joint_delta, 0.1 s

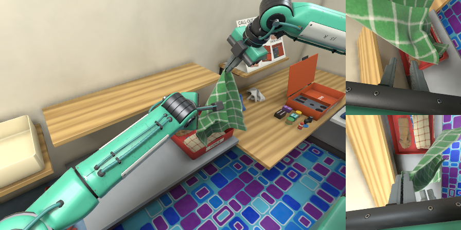R joints 160 35 -124 91 -59 82 -47, 567 -226 1338, 51 0 -86, -86 -1 -51, 2. L joints 115 26 -86 104 92 -48 -50, 573 -97 1206, 42 -71 -57, -46 38 -81, 26. Torso joints 542. Base. Camera 183 281 1605, 64 -46 -61, -58 -81 -1

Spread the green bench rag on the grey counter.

R500500500500500500499498 L500501500502499500501500 B500500500
